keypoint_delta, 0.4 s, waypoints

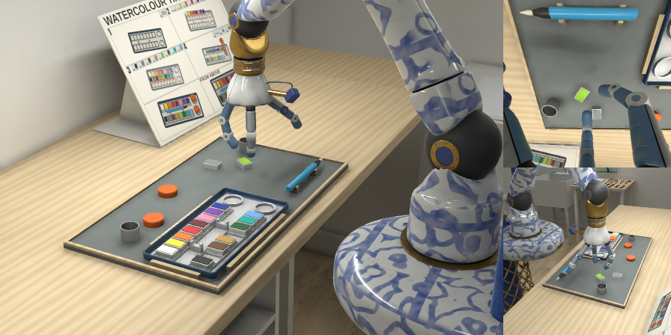R -3 651 1502, 1 100 -1, -84 1 -54, 100, tips 0 -112 126, 24 14 147, -30 17 147. Base. Camera 716, 0 42 91, 100 0 0

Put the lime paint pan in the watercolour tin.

R503508522499500495501501508t500500500i500500500m500500500 B500500500
